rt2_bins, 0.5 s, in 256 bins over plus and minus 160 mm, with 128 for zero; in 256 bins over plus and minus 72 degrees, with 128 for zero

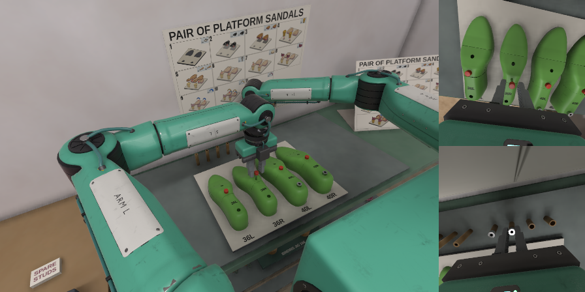R 723 -141 54, 0 0 -100, 0 -100 0, 14. L 489 -12 122, -2 -1 -100, 0 -100 1, 27. Base. Camera 84 257 614, 73 -28 -62, -42 -90 -8

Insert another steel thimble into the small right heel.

0 128 128 128 128 128 128 255 127 128 138 129 126 128 255 128 128 128
